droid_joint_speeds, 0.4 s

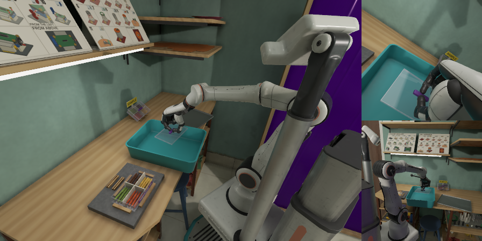R joints -12 -20 126 0 43 -30, 494 136 123, 3 0 -100, 92 40 2, 0, tips 24 52 154, 26 80 157, 9 63 89, -14 61 79, -31 59 72. Torso joints 316. Base. Camera -177 585 652, 69 -52 -49, -58 -81 4

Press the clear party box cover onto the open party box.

[-0.92, -0.15, 0.11, -0.88, -0.01, 1.34, 1.00, 0.000, 0.000, 0.000, 0.000, 0.000, 0.000, 0.000, 0.000, 0.000, 0.000, 0.000, 0.000, 0.000, 0.000, 0.000, 0.000, 0.000, 0.000, 0.000]
